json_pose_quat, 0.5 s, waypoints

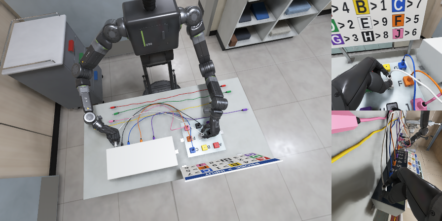R 550 -383 45, 84 0 -54, 0 100 0, 2, tips 15 35 124, 16 60 125, 7 45 64, -10 43 57, -22 41 52. L 616 178 76, 10 -54 -84, -98 -17 0, 3, tips 16 -33 124, 16 -58 125, 7 -45 64, -10 -43 57, -22 -41 51. Base. Camera 770 -48 1003, -36 3 -93, 19 98 -5
{"right": {"position": [0.550, -0.383, 0.045], "rotation": [0.477, 0.002, 0.879, -0.002], "gripper": 0.002, "thumb": [0.015, 0.035, 0.124], "index": [0.016, 0.060, 0.125], "middle": [0.007, 0.045, 0.064], "ring": [-0.010, 0.043, 0.057], "little": [-0.022, 0.041, 0.052]}, "left": {"position": [0.616, 0.178, 0.076], "rotation": [0.182, 0.735, -0.616, 0.218], "gripper": 0.003, "thumb": [0.016, -0.033, 0.124], "index": [0.016, -0.058, 0.125], "middle": [0.007, -0.045, 0.064], "ring": [-0.010, -0.043, 0.057], "little": [-0.022, -0.041, 0.051]}, "base": [0.000, 0.000, 0.000]}

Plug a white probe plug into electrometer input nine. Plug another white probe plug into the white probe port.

{"right": {"position": [0.560, -0.383, 0.045], "gripper": 0.000, "thumb": [0.016, 0.043, 0.122], "index": [0.017, 0.051, 0.122], "middle": [0.007, 0.045, 0.063], "ring": [-0.010, 0.043, 0.056], "little": [-0.022, 0.042, 0.051]}, "left": {"position": [0.616, 0.179, 0.066], "gripper": 0.000, "thumb": [0.016, -0.043, 0.121], "index": [0.017, -0.049, 0.122], "middle": [0.007, -0.045, 0.063], "ring": [-0.010, -0.043, 0.056], "little": [-0.022, -0.042, 0.051]}}
